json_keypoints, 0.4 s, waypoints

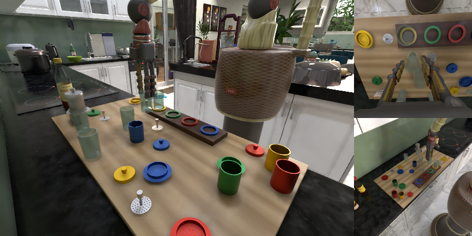R 592 -162 140, 1 -1 -100, -3 100 -1, 50. Camera 952 423 341, -61 -66 -43, -74 67 1
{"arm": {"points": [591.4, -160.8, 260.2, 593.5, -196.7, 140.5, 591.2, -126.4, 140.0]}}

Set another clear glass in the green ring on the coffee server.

{"arm": {"points": [529.3, -98.1, 266.2, 531.0, -128.3, 146.1, 529.0, -66.9, 146.3]}}
